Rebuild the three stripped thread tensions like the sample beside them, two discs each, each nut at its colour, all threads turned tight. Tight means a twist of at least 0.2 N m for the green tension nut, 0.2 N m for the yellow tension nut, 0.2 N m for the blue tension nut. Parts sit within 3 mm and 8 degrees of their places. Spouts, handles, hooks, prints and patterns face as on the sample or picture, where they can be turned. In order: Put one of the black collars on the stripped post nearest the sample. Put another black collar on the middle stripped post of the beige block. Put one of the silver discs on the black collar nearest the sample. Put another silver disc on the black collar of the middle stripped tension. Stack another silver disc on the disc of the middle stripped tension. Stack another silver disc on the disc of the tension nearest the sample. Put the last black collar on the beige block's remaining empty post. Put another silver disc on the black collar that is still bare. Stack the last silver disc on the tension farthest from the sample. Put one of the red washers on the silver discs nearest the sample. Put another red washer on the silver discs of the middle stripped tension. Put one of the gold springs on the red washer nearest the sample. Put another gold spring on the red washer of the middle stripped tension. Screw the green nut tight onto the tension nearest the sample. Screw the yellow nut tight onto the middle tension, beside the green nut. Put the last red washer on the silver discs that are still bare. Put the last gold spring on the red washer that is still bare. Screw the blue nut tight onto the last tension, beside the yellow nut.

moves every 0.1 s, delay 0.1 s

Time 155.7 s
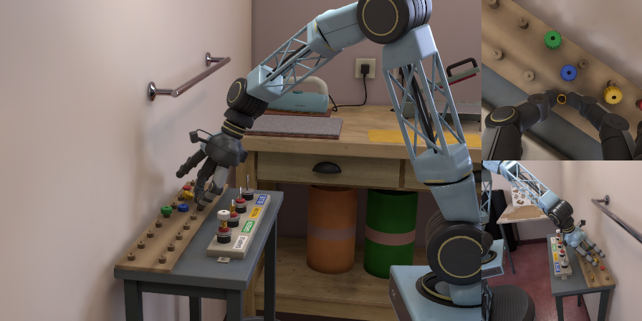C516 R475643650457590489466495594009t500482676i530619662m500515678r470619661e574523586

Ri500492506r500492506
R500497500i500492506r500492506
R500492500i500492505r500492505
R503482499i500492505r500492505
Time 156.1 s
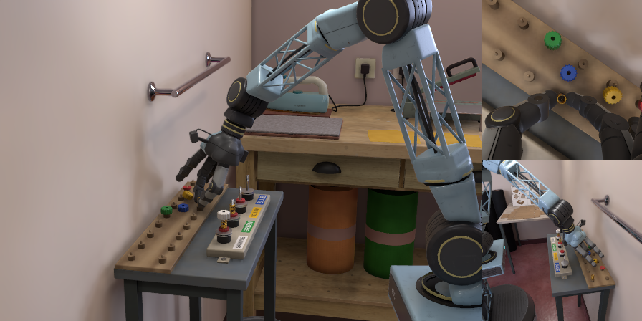C516 R475642650457590489466495594009t500482676i530610669m500515678r470610668e575523585

R507472497i500492505r500492505
R516466494500499499500i500492505r500492505
R525468492500498499500i500493503r500492504
R533474489499498499500
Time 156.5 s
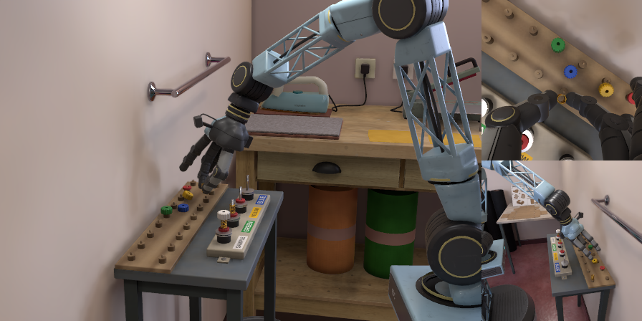C516 R480630648458590489465495594009t500482676i530600674m500515678r470600674e586520582

R538480487499497499500i500497501r500496502
R538486487500497498500i500497502r500497501
R536491487500497498500
R527497490
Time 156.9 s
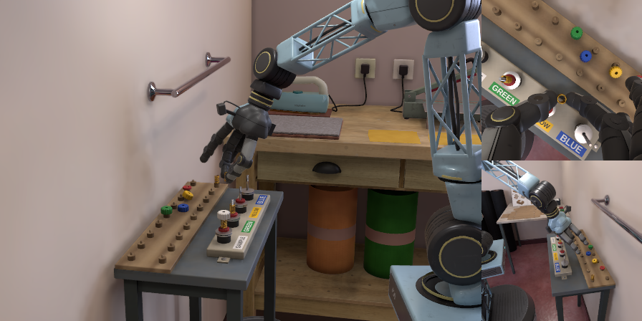C516 R495623642459590488462495592009t500482676i530596676m500515678r470595676e602517579

R517502494499498499500
R509504497
hold
hold
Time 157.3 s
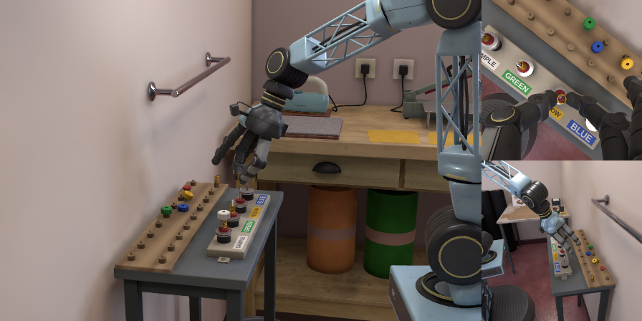C516 R500624640460591486460496592009t500482676i530595677m500515678r470595676e606517578

hold
hold
R499502500
R499504500
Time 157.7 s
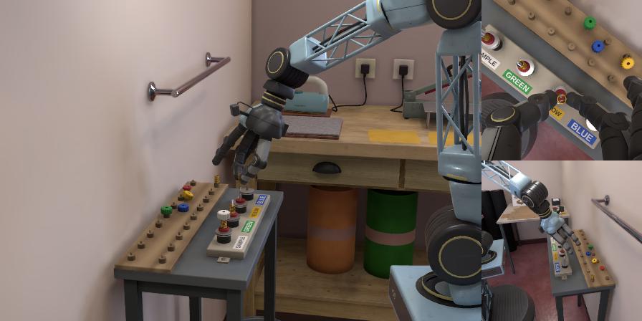C516 R500624641460591486460497592009t500482676i530595677m500515678r470595676e606517578

R499505500
R499505500
R500505500
R500504500
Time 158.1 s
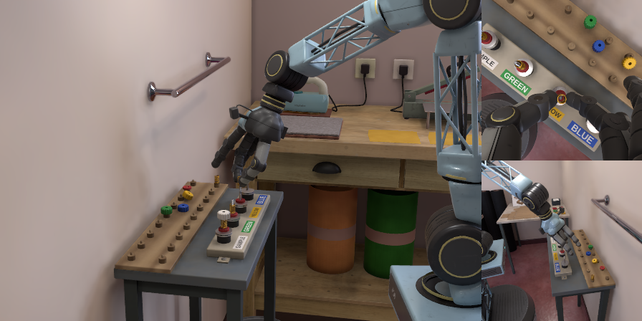C516 R500626641460591486460497592009t500482676i530595677m500515678r470595676e604517578

R500503500
R500503500
hold
hold
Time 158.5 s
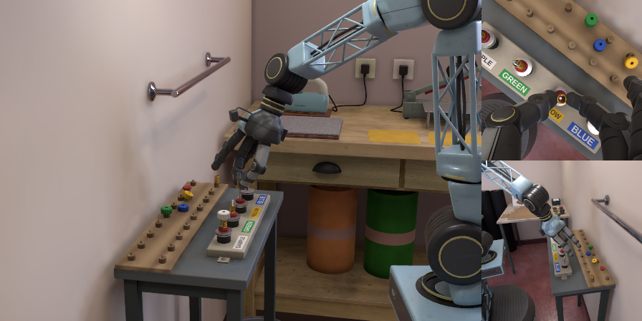C516 R500627641460591486460497592009t500482676i530595677m500515678r470595676e604517578

hold
R500506500
R500512500
R500515500
R500514500
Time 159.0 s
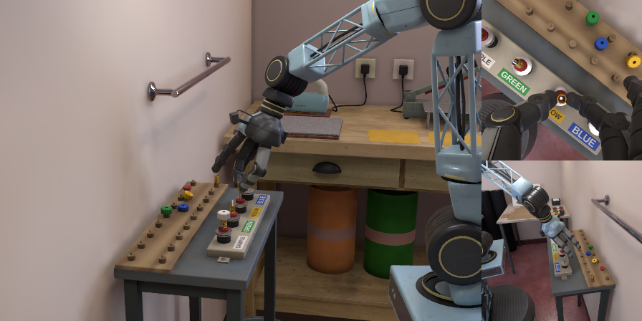C516 R500631641460591486460497592009t500482676i530595677m500515678r470595676e602517579

R501511500
R500508500
hold
R500501500
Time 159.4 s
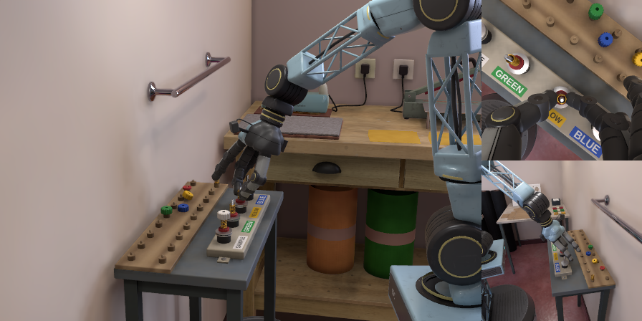C516 R500635641460591486460497592009t500482676i530595677m500515678r470595676e600517579

hold
R500500500
hold
Rt500503499m500495498
R500500500500499500500t500499500m500499500
R500500500500498500500m500501500
Rt500499500
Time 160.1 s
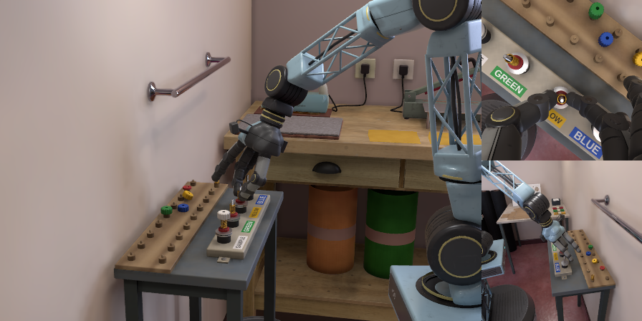C516 R500635640460591486459497591011t500482676i530595677m500516678r470595676e600517579

R500500500500498500500t500499500m500501500
R500499500t500499500m500501500
R500495501t500495500i500502499m500505500r500502499
R500490500t500492500i500515491m500508500r500515492
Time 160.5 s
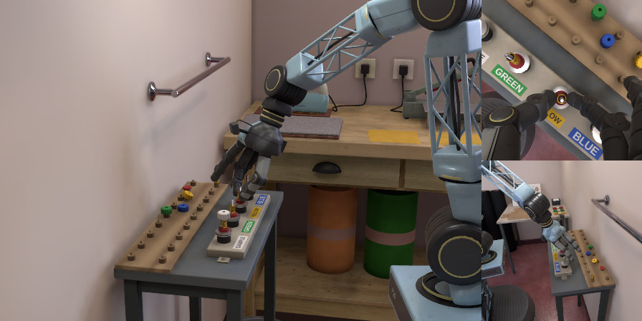C516 R500635641461591485457497590014t500480676i530595677m500517679r470595676e600517580

R491488499500504499500t500490500i500517490m500510500r500517491
R475490497500511499500t500489500i500516490m500511500r500516490
R460494496500518498500t500490500i500515490m500510500r500515490
R454497495500522499500i500512491r500512491
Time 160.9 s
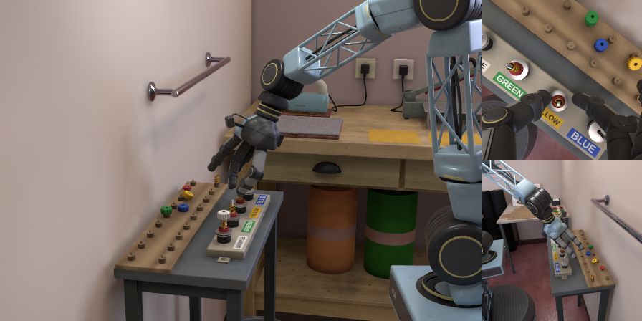C516 R494630640460591489466497594037t500469676i530613666m500529679r470613666e598517579

R452500495501523500500i500508493r500508493
R452502494501523501500r500503497
R452504494501523501500i500505496r500505496e469505492
R452506495500523502500i500505496
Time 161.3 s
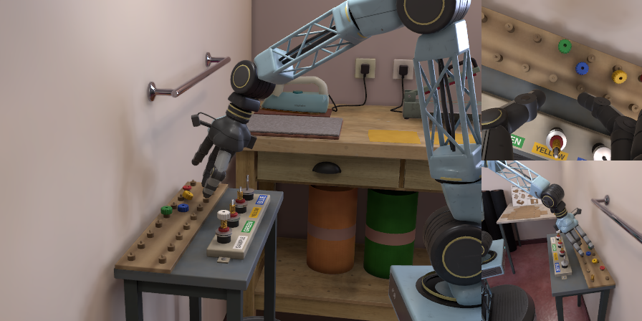C516 R474631638460592501498497600046t500464676i530620661m500534679r470620661e587519578

R455508495500522503500
R460511496500519503500
R472511498501514503500
R484512498501508502500
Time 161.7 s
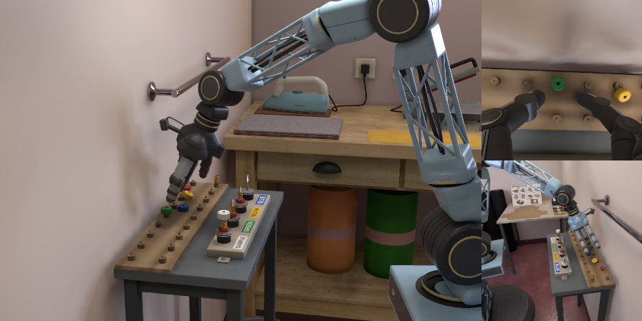C516 R457634637460591512526499597047t500464676i530624657m500534679r470625657e573523574

R495509500
hold
hold
hold
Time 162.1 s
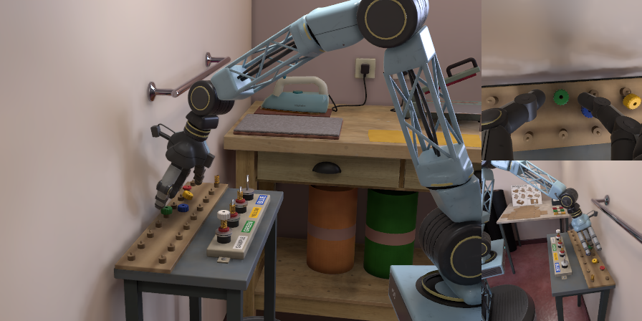C516 R455637637459590515531498595047t500464676i530624657m500534679r470625657e571523573

hold
R500504500t500503500m500497500
R500508500t500506500m500494500
R500512500t500504499i500499501m500494499r500498502
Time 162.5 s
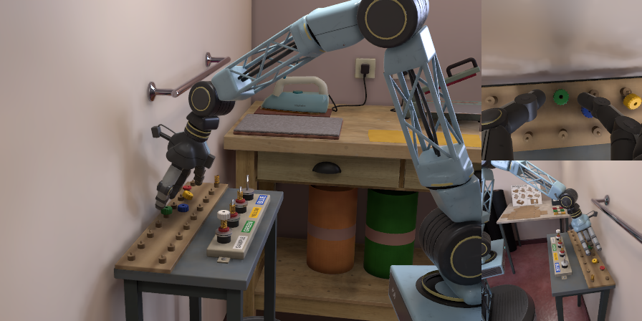C516 R455639637459590515530498595042t500466676i530625657m500531679r470625657e571523573

R500513500i500500499m500498500r500499500
R500512499t500502500m500499500
R500509499i500501499r500501499
Ri500505496r500505496
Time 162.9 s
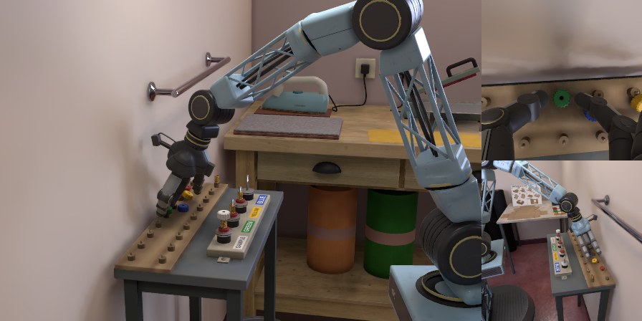C516 R455643637459590515531498595036t500469676i530621660m500528678r470620661e569524574

Ri500505496r500505496
Ri500502498
hold
Ri500501499
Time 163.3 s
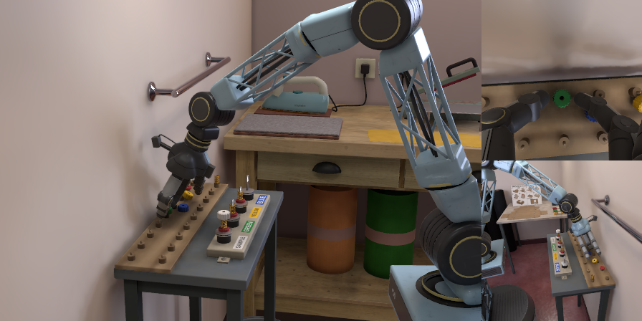C516 R455643637459590515530498595035t500470676i530623659m500528678r470624658e568524574

R500500500t500504500i500502498m500496500r500501499
R500501500t500505500m500494500
Rt500505500
R500501500t500505500m500494500
R500501500t500501500m500499500
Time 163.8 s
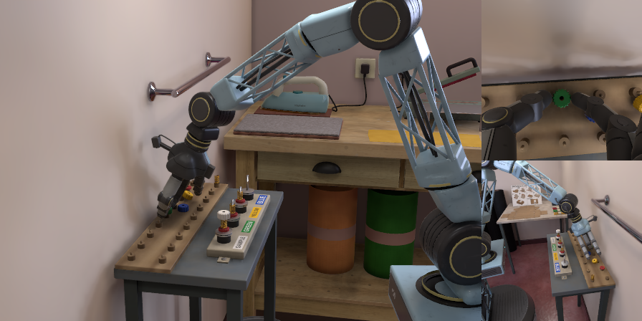C516 R455644637459590515530498595026t500474676i530622659m500523678r470623659e568524574

Rt500504499i500501499m500494498r500501499
Rt500507497i500498502m500488495r500497502
Rt500510496i500494505m500484494r500493506
Ri500492507m500486495r500492507
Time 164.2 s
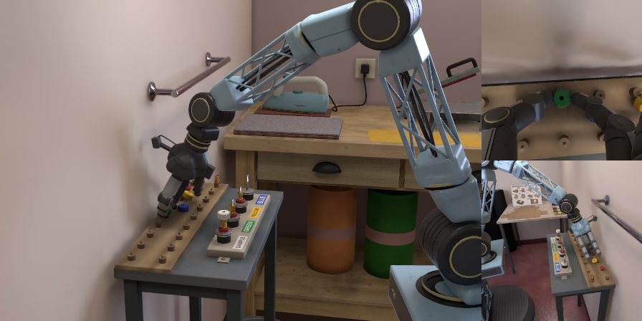C516 R455644637459590515530498595023t500476676i530620661m500522678r470619662e568524574

R500499500i500492506m500485495r500494505
R500493500i500493505r500495504
R501485500500499500500i500494504r500496503
R508475497500492498500
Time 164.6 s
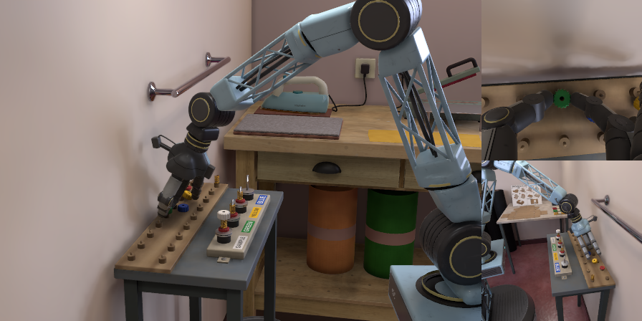C516 R455642637459590515530498595022t500476675i530611668m500522678r470611668e570524574

R515470494500484496500i500496503r500498501
R521473492500477494500i500496502r500498501
R524480491500473493500i500498501
R525486489500471493500r500496502
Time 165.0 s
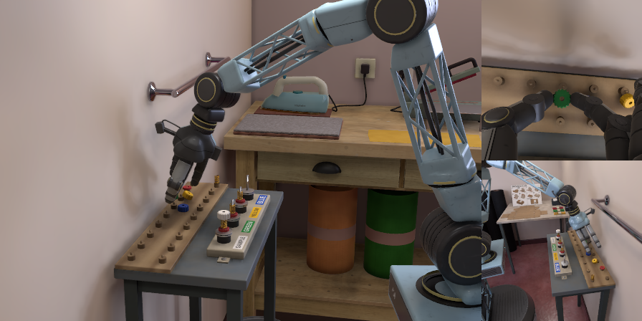C516 R461632634462592506507496600022t500476675i530605672m500522678r470608670e579521576

R526488489500470495500i500497501r500495503
R525490489499470496500
R526492489498470497500i500496502r500496502
R525493489497470498500i500495502
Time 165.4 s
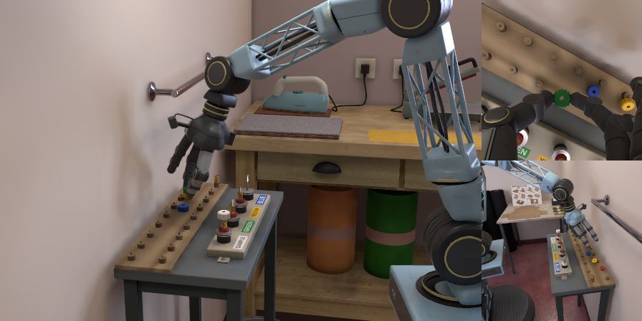C516 R471627629468595492466496594022t500476675i530601673m500522678r470603673e585519578

R526494489497470499500
R525495489496470500500i500496502r500497501
R525496489496470501500i500497501
R525497490495470502500r500497501
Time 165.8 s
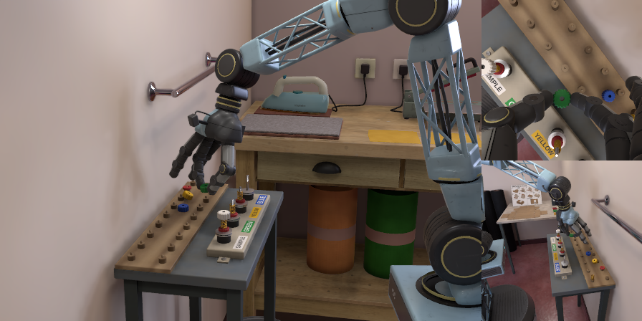C516 R482625624475594477431499572022t500476675i530597676m500522678r470599675e589519580

R525498489495471503500r500496501
R523500490495473504500
R519501491495477504500
R514503495496484503500
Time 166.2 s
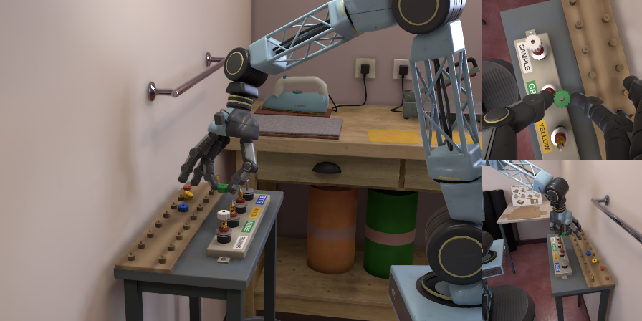C516 R492624620482591463408498540022t500476675i530594676m500522678r470594676e590519581

R508504497498490501500
R504503498499495500500
hold
hold
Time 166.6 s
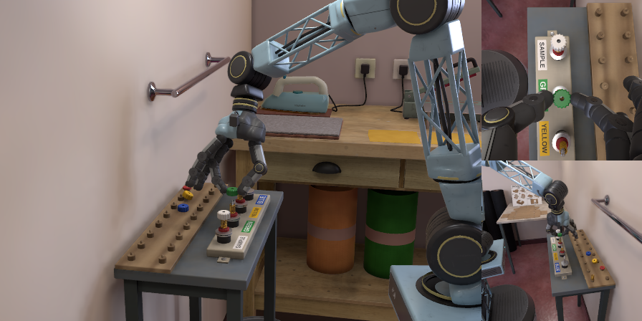C516 R495625618485590459404497528022t500476675i530594676m500522678r470594676e589519581

hold
R500502500
R500504500
R500505499
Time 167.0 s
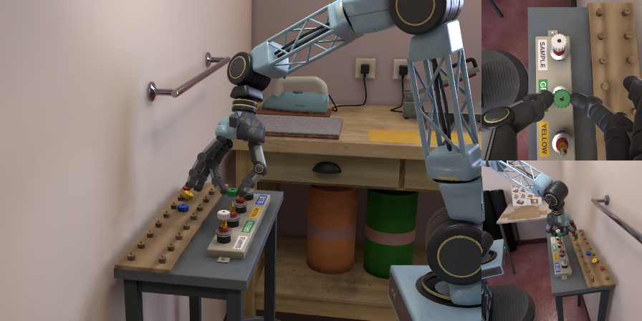C516 R495626618485590459404497528022t500476675i530594676m500522678r470594676e589519582

R500505499
R500504500
R500504500
R500504500
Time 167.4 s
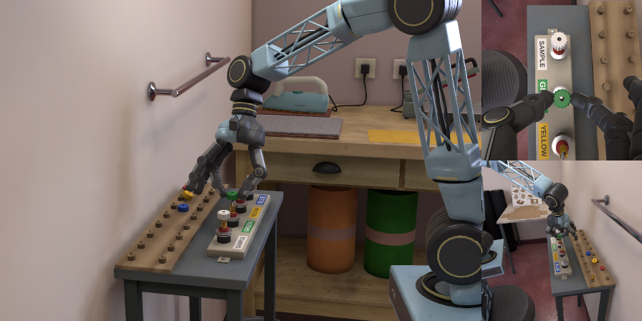C516 R495628618485590459404497528022t500476675i530594676m500522678r470594676e588519582

hold
R500502500
hold
hold
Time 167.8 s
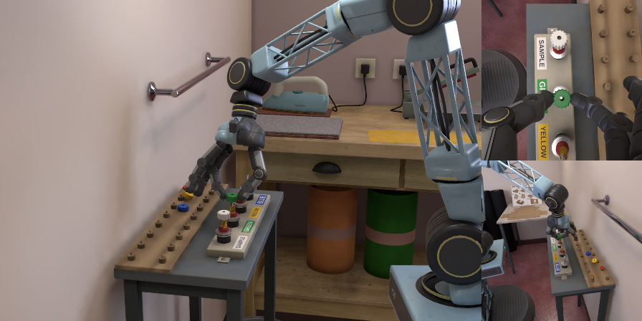C516 R495629618485590459404497528022t500476675i530594676m500522678r470594676e588519582

hold
R501501500
R501502500
R500503500
R500502500500501500500
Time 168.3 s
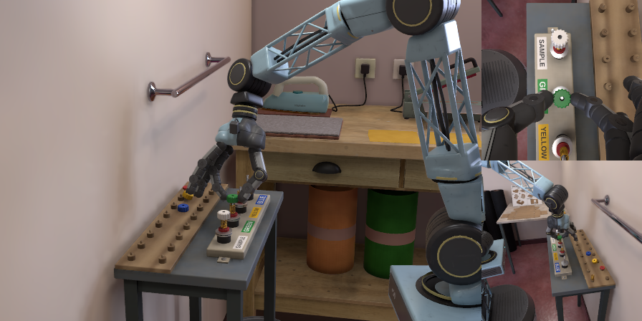C516 R495630618485590459404497528022t500476675i530594676m500522678r470594676e587519582

R501501500500508500500
R501501500500516500500
R502501499500524500500
R502501499500529500500
